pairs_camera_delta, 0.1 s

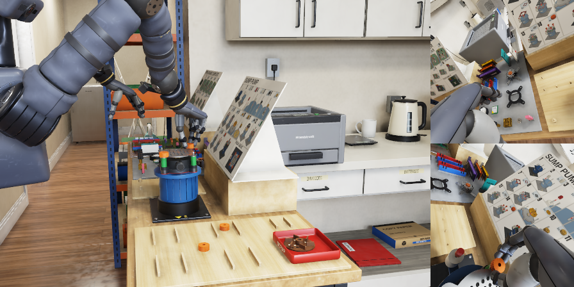R -77 -3 1265, 4 97 24, 60 -21 77, 18, tips 15 28 124, 24 61 126, 7 61 125, -10 43 56, -22 42 51. L -318 -99 1527, 1 98 20, -85 11 -52, 96, tips 15 12 123, 21 -106 124, 4 -106 125, -13 -107 122, -28 -104 102. Base. Camera 446, -1 -98 -20

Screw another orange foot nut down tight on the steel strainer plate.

R: position x=-1 y=+2 z=-1 rotation rx=+0.2 ry=+22.1 rz=+4.6 grip=-15 thumb thumb_x=+2 thumb_y=+12 thumb_z=-3 index index_x=-1 index_y=-6 index_z=-2 middle middle_x=-1 middle_y=-10 middle_z=-4 ring ring_x=+0 ring_y=+0 ring_z=+0 little little_x=+0 little_y=+0 little_z=+0 | L: position x=-1 y=+0 z=+0 | base forward=+0 left=+0 turn_left=+0.0
